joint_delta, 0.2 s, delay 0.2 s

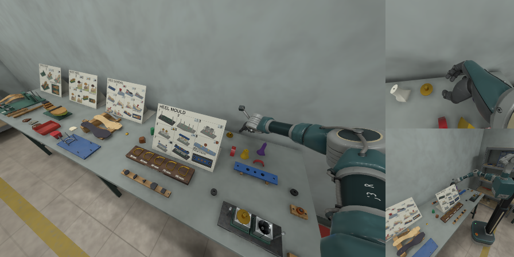R joints 89 48 -117 68 -128 41 -65, 726 -374 119, 37 24 -90, 54 -84 0, 32, tips 15 23 124, 24 70 126, 6 69 125, -10 40 66, -21 39 60. Torso joints 735. Base. Camera 138 -11 665, 75 -5 -66, -7 -100 0

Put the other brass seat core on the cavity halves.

R431399512332586385370500t500500500i500501500m500500501r500500499l500500500 B500500500
